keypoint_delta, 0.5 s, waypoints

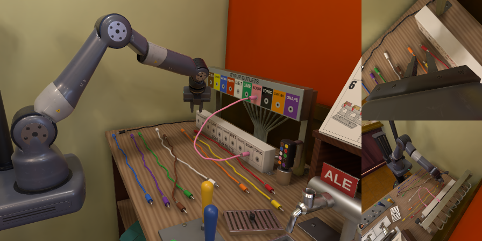R 70 320 1093, 2 85 53, 100 -1 -3, 25. Base. Camera 1335, 0 32 95, 100 0 0

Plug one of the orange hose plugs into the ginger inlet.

R472568567458505470453506503 B500500500
